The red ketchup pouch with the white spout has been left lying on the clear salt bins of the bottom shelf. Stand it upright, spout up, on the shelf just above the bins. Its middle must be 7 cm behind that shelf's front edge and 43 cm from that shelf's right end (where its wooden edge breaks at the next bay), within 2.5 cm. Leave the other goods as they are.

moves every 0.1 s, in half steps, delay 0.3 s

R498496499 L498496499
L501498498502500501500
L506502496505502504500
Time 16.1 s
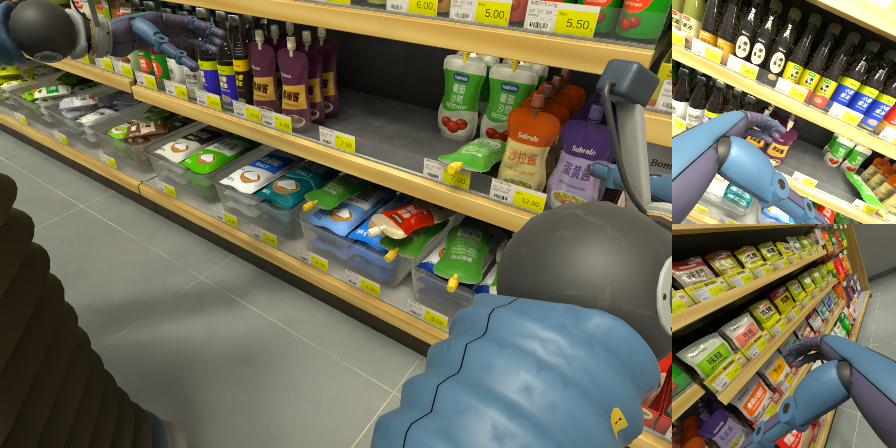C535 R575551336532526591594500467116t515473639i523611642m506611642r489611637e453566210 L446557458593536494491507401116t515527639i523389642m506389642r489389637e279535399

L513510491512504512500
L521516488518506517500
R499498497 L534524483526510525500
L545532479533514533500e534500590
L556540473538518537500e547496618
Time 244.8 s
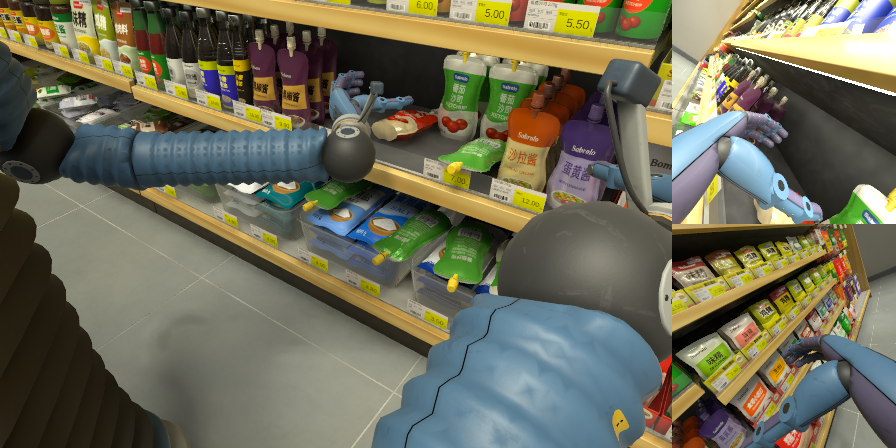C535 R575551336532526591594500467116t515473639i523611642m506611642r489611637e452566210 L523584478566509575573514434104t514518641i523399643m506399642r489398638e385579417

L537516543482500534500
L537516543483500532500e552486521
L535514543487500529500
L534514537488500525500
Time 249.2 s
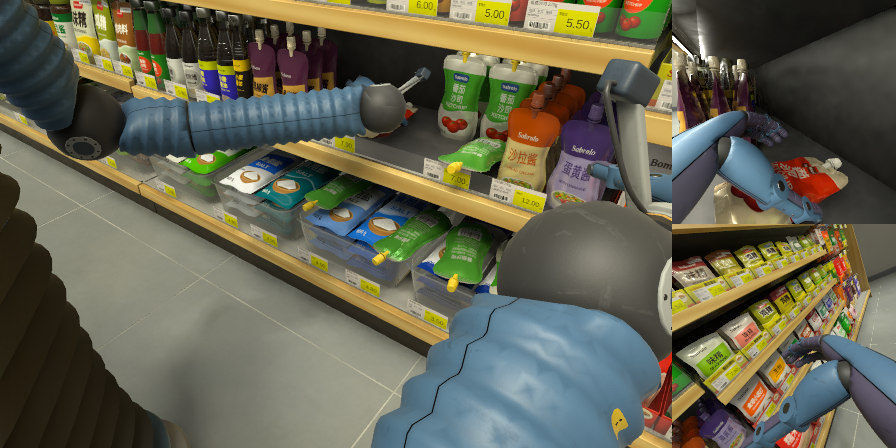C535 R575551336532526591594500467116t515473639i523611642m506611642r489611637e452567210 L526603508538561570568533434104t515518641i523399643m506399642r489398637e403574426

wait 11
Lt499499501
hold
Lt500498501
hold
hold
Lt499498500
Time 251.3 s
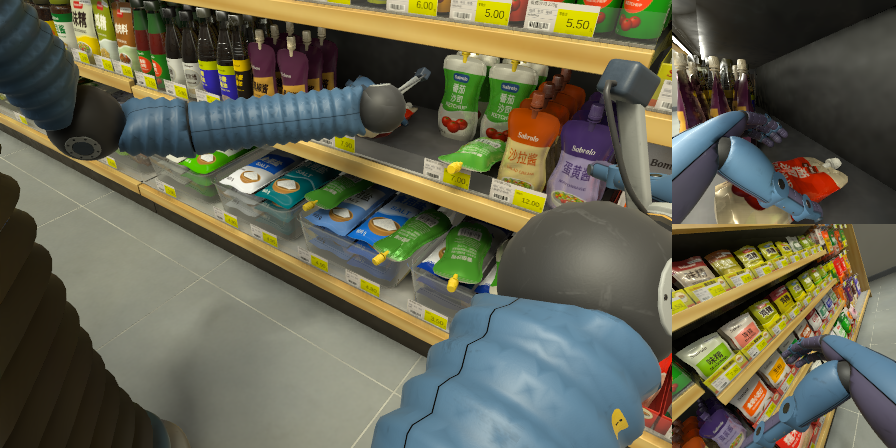C535 R575551336532526591594500467116t515473639i523611642m506611642r489611637e452567210 L526603508538561570568533434103t515517641i523399643m506399642r489398637e403574426

hold
Lt498499500
hold
Lt498500500
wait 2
Lt499499500
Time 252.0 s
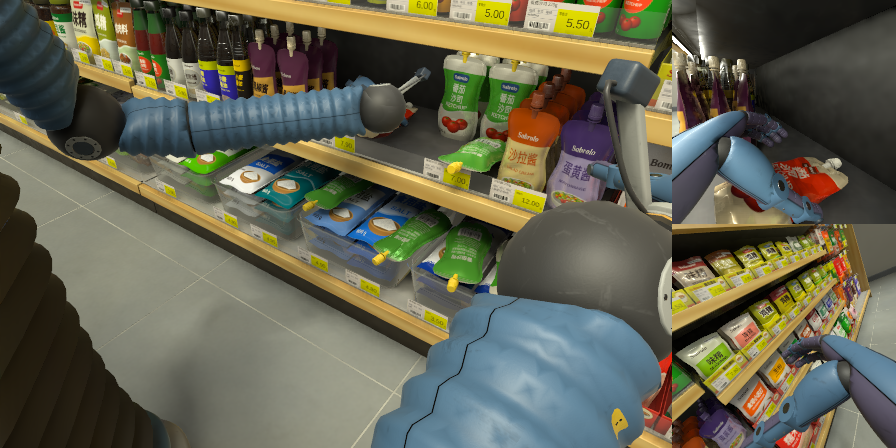C535 R575551336532526591594500467116t515473639i523611642m506611642r489611637e452567210 L526603508538561570568533434105t515519641i523399643m506399642r489398637e403574426

hold
hold
hold
Lt499500500
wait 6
Lt500499500
hold
hold
hold
Lt499500500
hold
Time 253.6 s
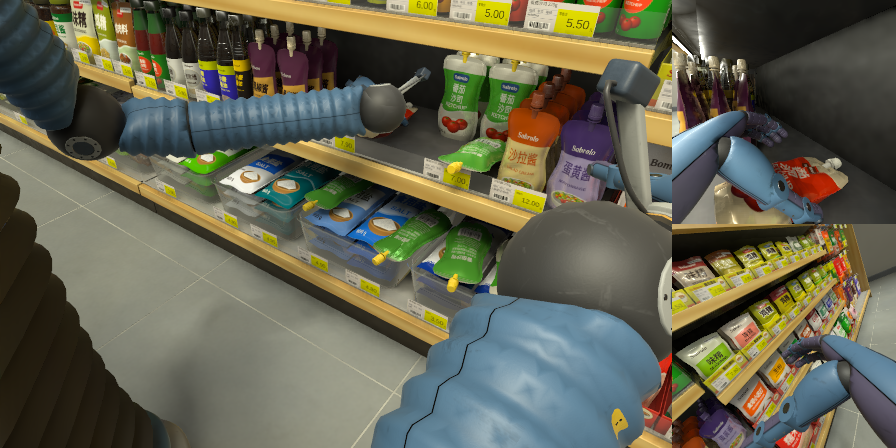C535 R575551336532526591594500467116t515473639i523611642m506611642r489611637e452567210 L526603508538561570568533434104t515518641i523399643m506399642r489398637e403574426

hold
hold
hold
hold
Lt499499500
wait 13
Lt498499501
hold
hold
Lt499499500
L501492498e501496507
L502482496500502496500
L508472502498504490500
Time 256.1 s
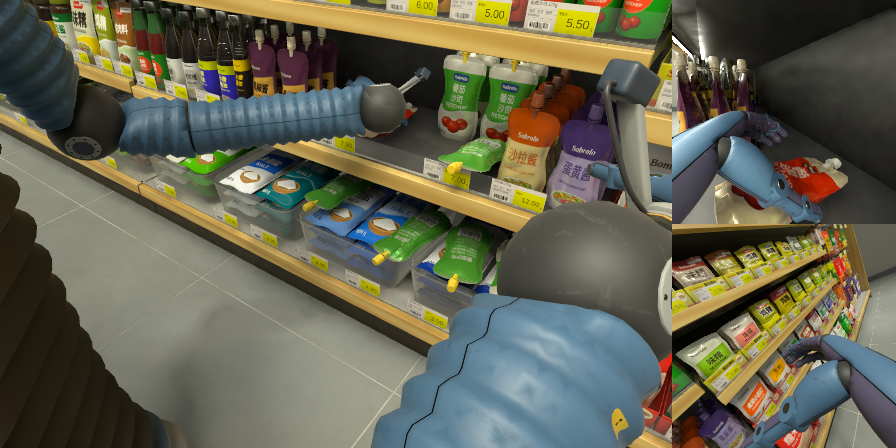C535 R575551336532526591594500467116t515473639i523611642m506611642r489611637e452567210 L526603508538561570568533434105t514519641i523399643m506399642r489398637e403574426

L516468507493506486500t500500499
L527472523490508484500t501500500
L533484539485510484500
L536494552484510486500
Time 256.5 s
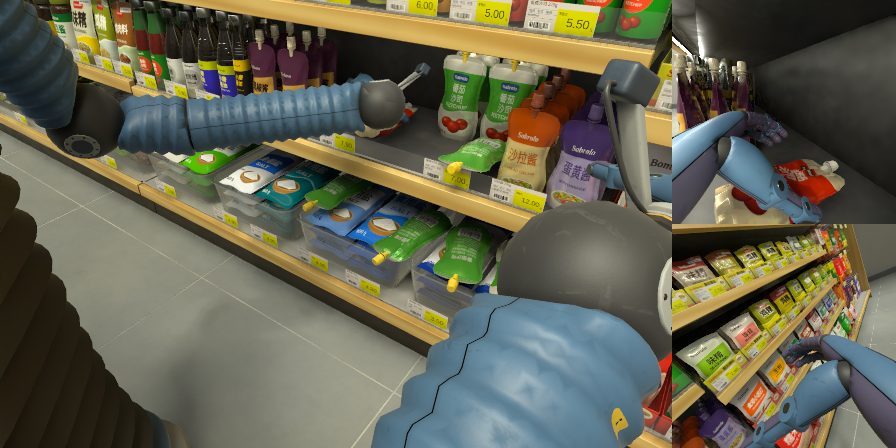C535 R575551336532526591594500467116t515473639i523611642m506611642r489611637e452567210 L528600508542560568568529432104t514518641i523399643m506399642r489398637e402573427

L539496553483510488500
L533496548484508491500e528480526
L523496532488506492500
L511496518494504495500
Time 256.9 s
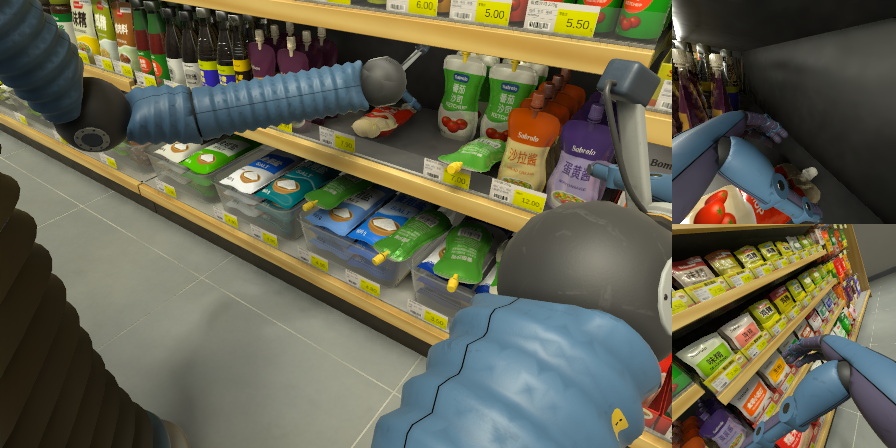C535 R575551336532526591594500467116t515473639i523611642m506611642r489611637e452567210 L536598516553561559566514426104t514518641i523399643m506399642r489398637e407570431

L504496506
hold
hold
Lt499498502i500508501m500508500r500492499
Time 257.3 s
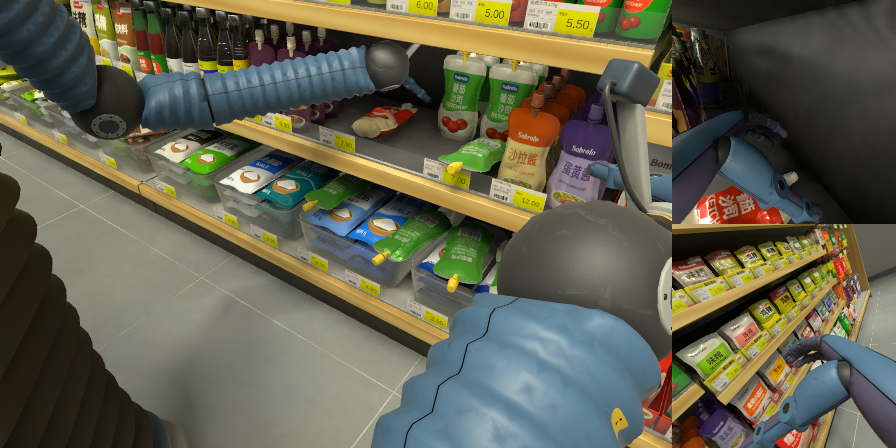C535 R575551336532526591594500467116t515473639i523611642m506611642r489611637e452567210 L541599522558563552563505422104t514518641i523399643m506399642r489398637e409568434

Lt496498501i502509501r498492499
Lt495497501i503509501m501507500r498492499
Li502509500m501506500r498492498
Lt499498500i501509500m500506501r499492498
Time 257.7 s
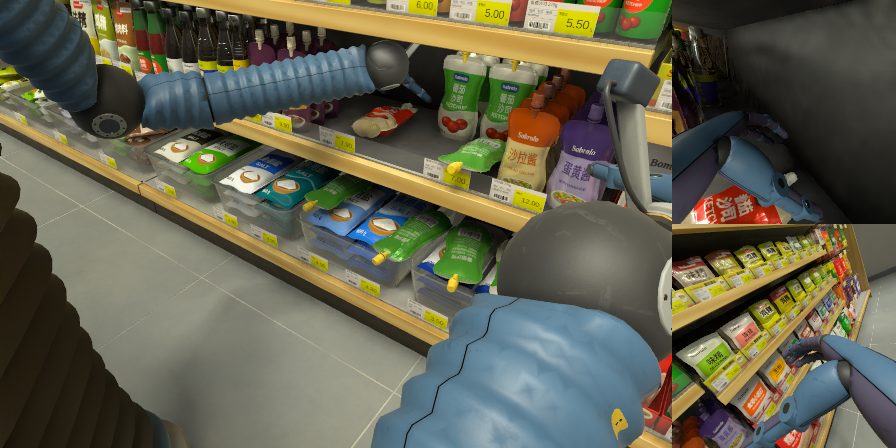C535 R575551336532526591594500467116t515473639i523611642m506611642r489611637e452567210 L541599522558563552563505422097t513517642i523406643m506405642r489392637e409568434

Lt500498501i500508500m500506501r499492498
Li499508499m500506500r499492497
Lt500498501i499508499m500506500r499492497
Li499507499m500506500r499492497
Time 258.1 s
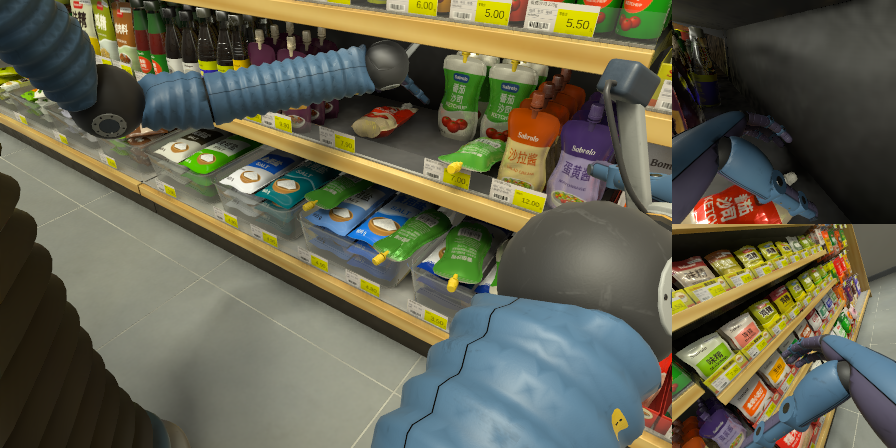C535 R575551336532526591594500467116t515473639i523611642m506611642r489611637e452567210 L541599522558563552563505422084t510514643i526417644m507413643r487382635e409568434

Lt500498500i499506500m500506500
Lt500498500i499505500m500506500r500496499
Lt500498501i499505500m500506500r500497500
Lt500498501i499506500m499506500r500497500
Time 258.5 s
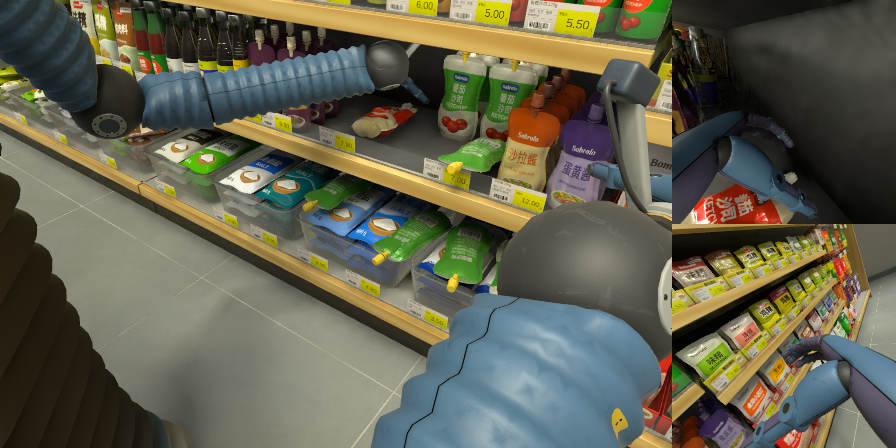C535 R575551336532526591594500467116t515473639i523611642m506611642r489611637e452567210 L541599522558563552563505422073t510512644i524426643m507420643r486372631e409568434

Li499506500m499506500r500497499
Lt500498501m500506500r500497499
Lt500498500m500506499r500497499
Lt501498500m500505499
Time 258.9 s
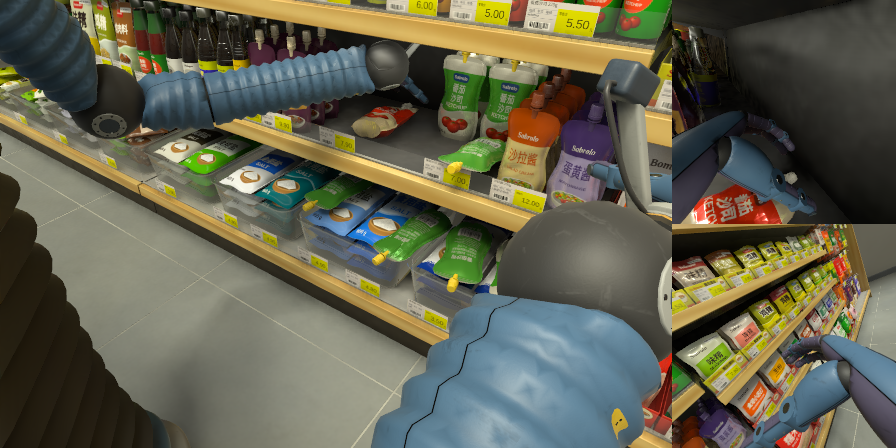C535 R575551336532526591594500467116t515473639i523611642m506611642r489611637e452567210 L541599522558563552563505422064t510509644i523434643m506428643r486368631e409568434

Lt501498500r500498500
Lt501498500r500498500
Lt500498500r500497499
Lt500498499r500497499
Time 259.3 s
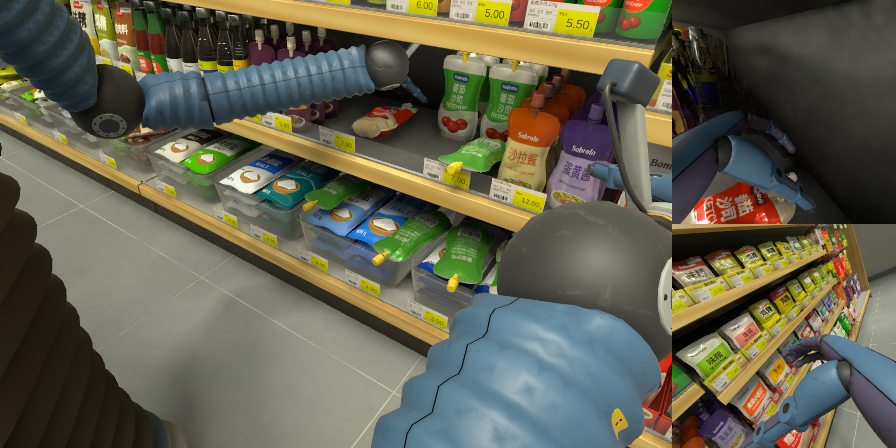C535 R575551336532526591594500467116t515473639i523611642m506611642r489611637e452567210 L541599522558563552563505422057t511507644i523435643m506435642r486365630e409568434

Lt500497499r500497499
Lr500497499
Lt501495500r500497499
Lt501495500r500497499
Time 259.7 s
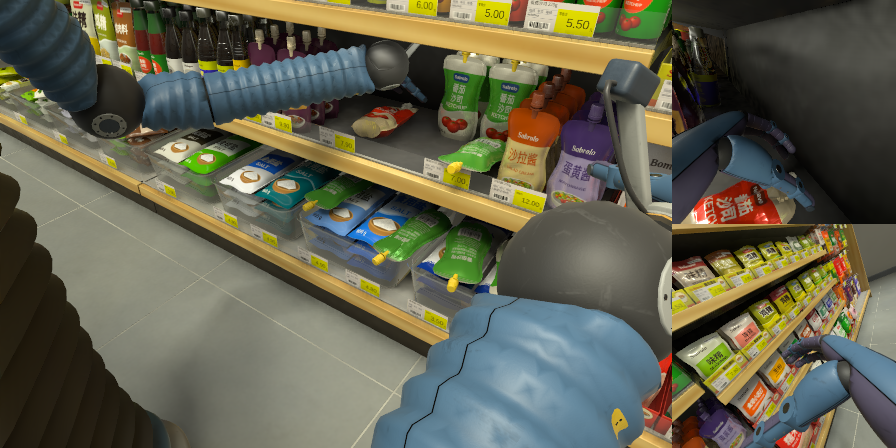C535 R575551336532526591594500467116t515473639i523611642m506611642r489611637e452567210 L541599522558563552563505422055t511505643i523435643m506435642r485361629e409568434

Lt501494500r500497499
Lt501493500r500497499
Lt501492501r500497499
Lt501490501r499497498
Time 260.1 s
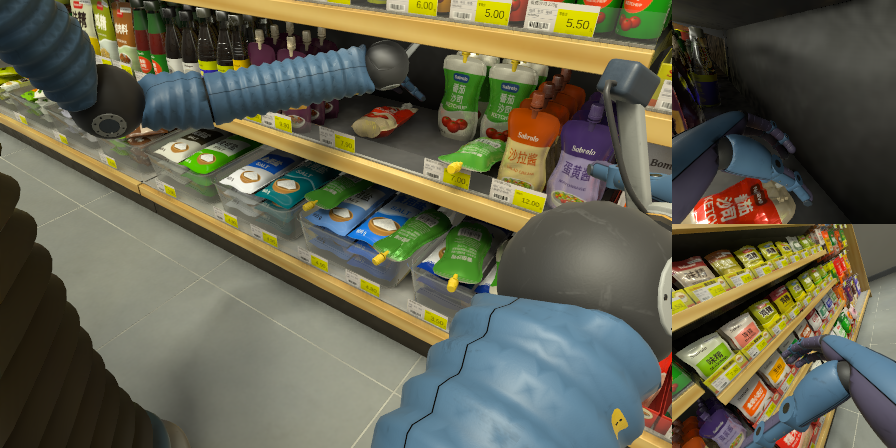C535 R575551336532526591594500467116t515473639i523611642m506611642r489611637e452567210 L541599522558563552563505422049t512499643i523435643m506435642r485357627e409568434

Lt501490501
Lt501491500r500499499
Lt501491500
Lt501494500
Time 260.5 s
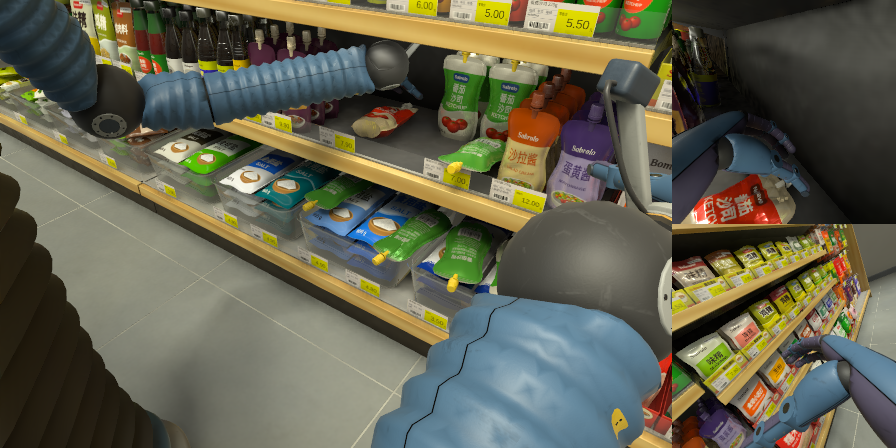C535 R575551336532526591594500467116t515473639i523611642m506611642r489611637e452567210 L541599522558563552563505422038t513488644i523435643m506435642r485353625e409568434

hold
hold
hold
hold
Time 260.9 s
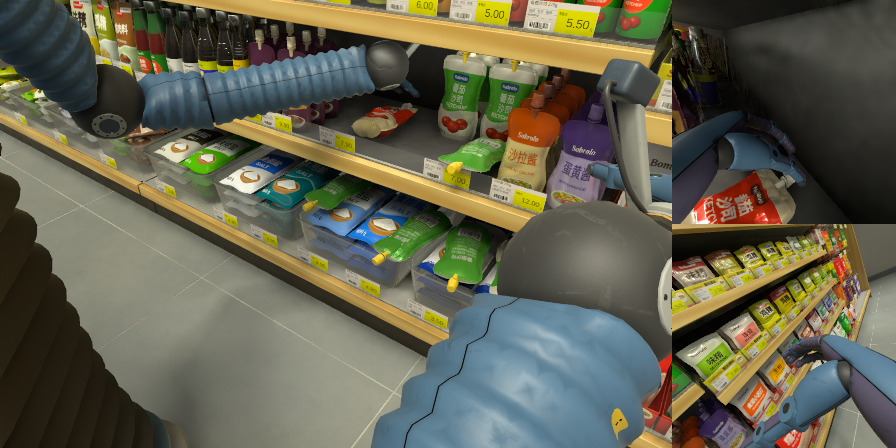C535 R575551336532526591594500467116t515473639i523611642m506611642r489611637e452567210 L541599522558563552563505422029t515479644i523435643m506435642r485353625e409568434

L500500500498500504500
L500504500496500505500
L500510500492500507500
L502514501491502511500
L501514503491502511500
L501514503491500509500e526500487
L502514501492500507500e528504478
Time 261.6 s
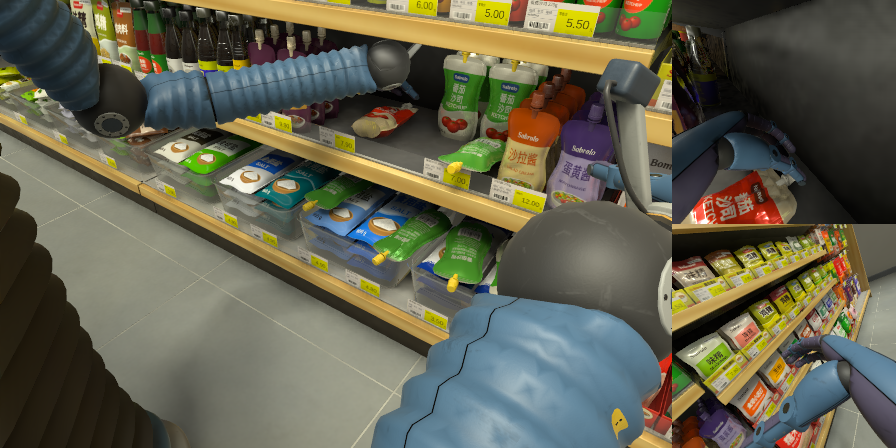C535 R575551336532526591594500467116t515473639i523611642m506611642r489611637e452567210 L541601522556567549563505422029t515479644i523435643m506435642r485353625e412568434

L503510499492500507500e527502479
L500506500495500506500e520498489
L499504502496500505500
hold
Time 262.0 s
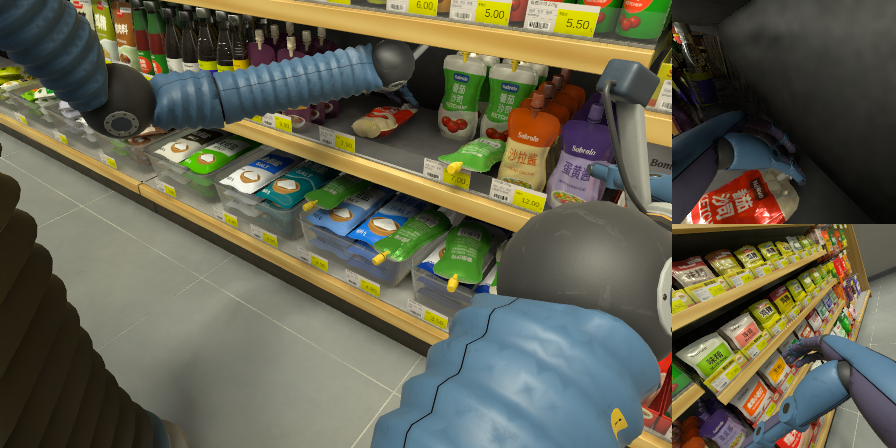C535 R575551336532526591594500467116t515473639i523611642m506611642r489611637e452567210 L541606523551574544562504421029t515479644i523435643m506435642r485353625e416568431

hold
L499496497
hold
hold
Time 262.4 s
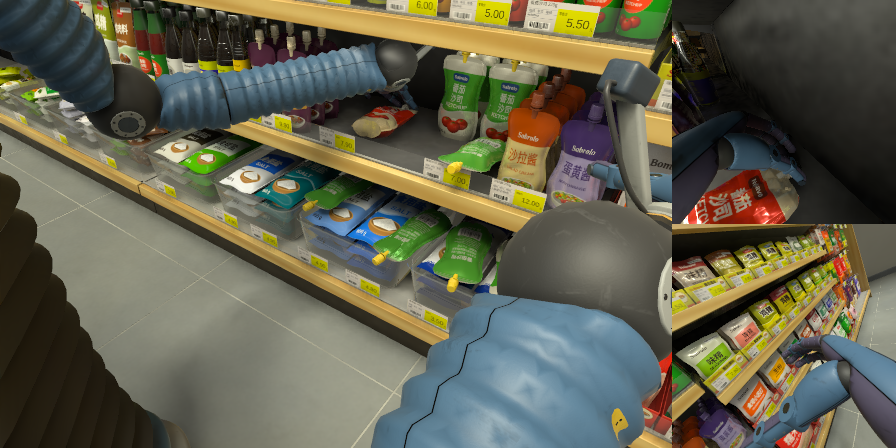C535 R575551336532526591594500467116t515473639i523611642m506611642r489611637e452567210 L541607523549576542562504421029t515479644i523435643m506435642r485353625e417568431

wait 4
Lt500498500
Lt500484500i501505500m500505500
Li501507498m500508497
Lt501486500i501508498m500508497
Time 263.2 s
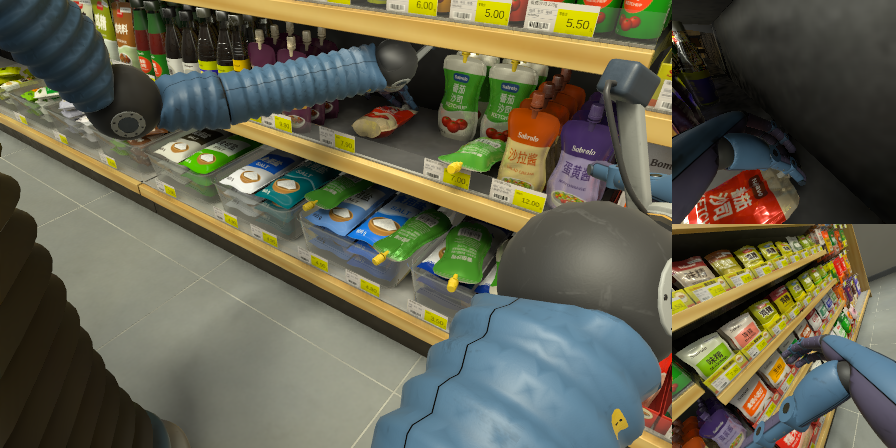C535 R575551336532526591594500467116t515473639i523611642m506611642r489611637e452567210 L541607523549576542562504421028t515478644i523435643m506435642r485353625e417568431

Lt501489499i500507498m500508497
Lt501491499i500506499m500506498
Li499506499m500506498
Li499506498m500506497
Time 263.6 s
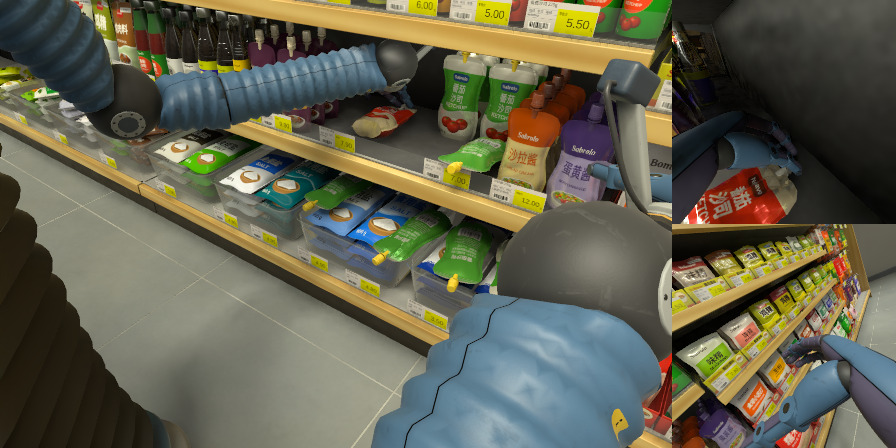C535 R575551336532526591594500467116t515473639i523611642m506611642r489611637e452567210 L541607523549576542562504421004t516463645i524445641m506443640r485353625e417568431

Li498506497m500506497
Li498506497m499506497
Li499506498
Lm500506497
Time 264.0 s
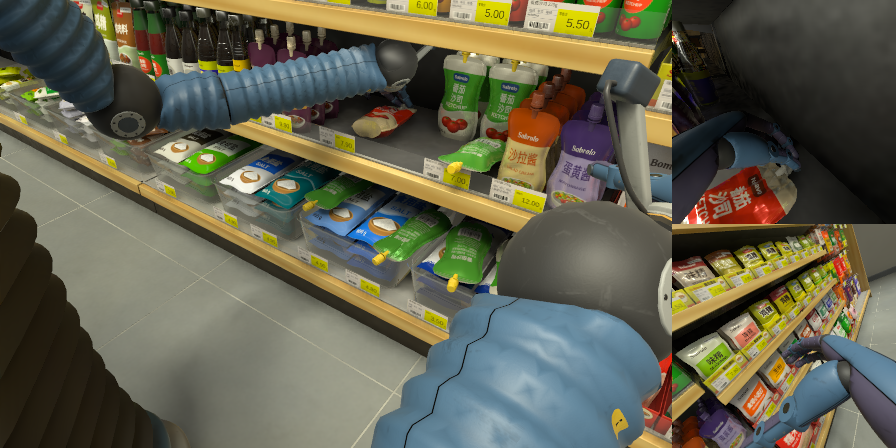C535 R575551336532526591594500467116t515473639i523611642m506611642r489611637e452567210 L541607523549576542562504421000t516461644i523450639m506447639r485353625e417568431

Li499506498m500506497
Li498506498
Li498506497m500506497
Li499507497
L497490497502500496500i499507497m500506498
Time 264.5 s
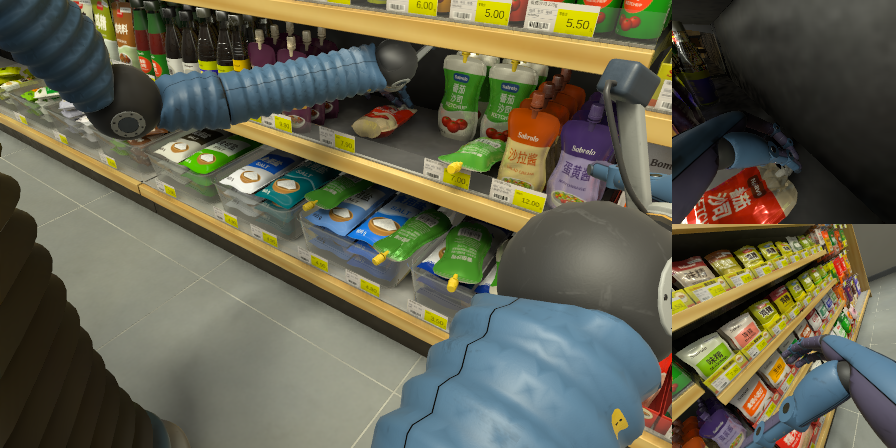C535 R575551336532526591594500467116t515473639i523611642m506611642r489611637e452567210 L541607523549576542562504421000t516463644i523452639m506450638r485353625e417568431

L497484497505500494500t500493499
L496478494509500491500m500506497
L494474493510500487500m500506497
L493474492510498487500m500506497
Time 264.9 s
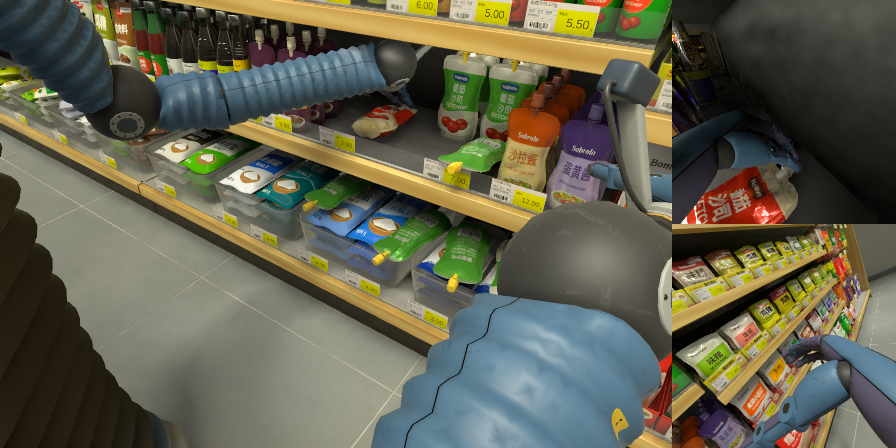C535 R575551336532526591594500467116t515473639i523611642m506611642r489611637e452567210 L541606523551575543562503421000t517463644i523453639m506452637r485353625e416568431

L494474493510498487500
L496478494508500488500m499506497
L497482497506500492500
L499488497m500505498
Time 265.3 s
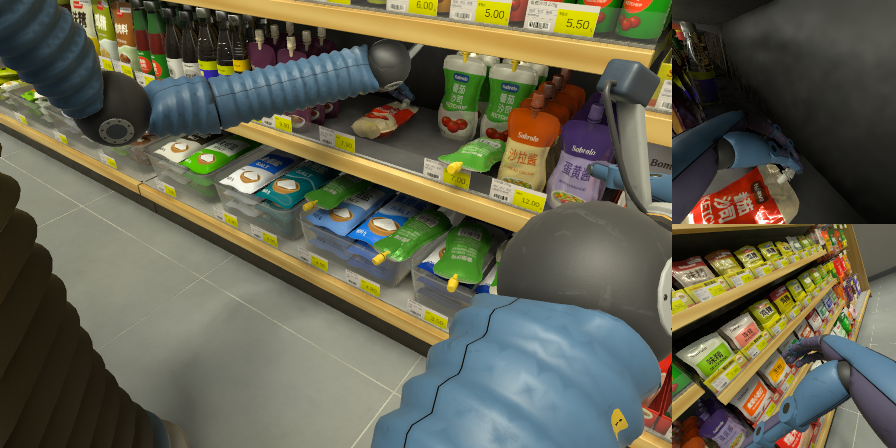C535 R575551336532526591594500467116t515473639i523611642m506611642r489611637e452567210 L540601522557567549563504422000t517465644i523453639m506454636r485353625e412570429

hold
Lm500504499
hold
hold
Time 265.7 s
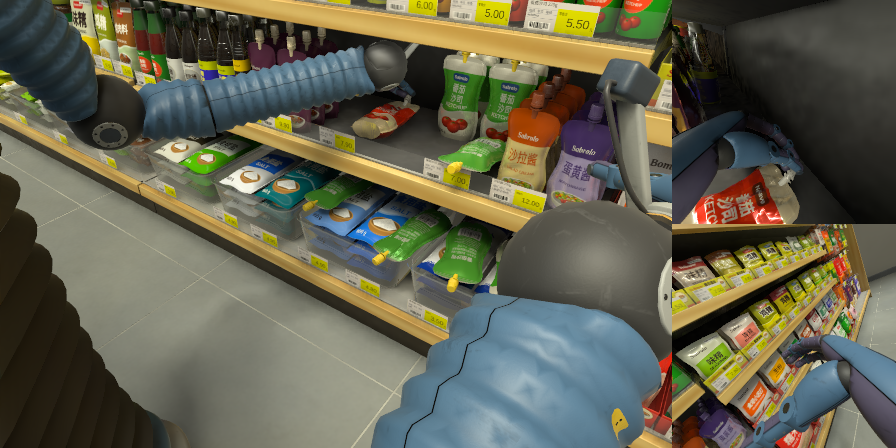C535 R575551336532526591594500467116t515473639i523611642m506611642r489611637e452567210 L540600521559563550563503422000t518466644i523453639m506458634r485353625e411571428

hold
hold
hold
hold
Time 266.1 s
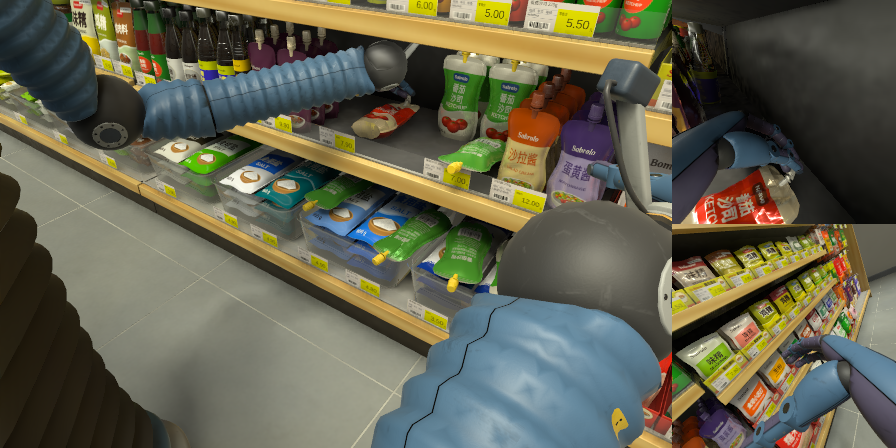C535 R575551336532526591594500467116t515473639i523611642m506611642r489611637e452567210 L540600521559563550563503422000t518465644i523453639m505459634r485353625e411571429

hold
Lt499514500i500495500m500494503
Li500496500m500494502
Li500495500m500494502
